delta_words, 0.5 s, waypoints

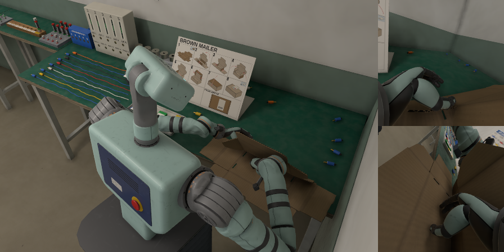R 229 1022 769, 27 95 15, -44 -2 90, 42, tips 12 19 103, 17 77 105, 3 70 105. L 192 990 896, 64 51 -57, -65 -3 -76, 42, tips 20 -17 104, 18 -72 106, 4 -71 105. Base. Camera 1037, -4 70 72, 100 5 0

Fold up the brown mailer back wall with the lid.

R right 5 down 9 near 3 tipnear 1 tipright 1 open 23t502475499i501491500m500504500 L right 9 up 3 away 65 tipnear 2 ccw 14 tipright 1 close 6t493499501i500507500m500506500 B500500500
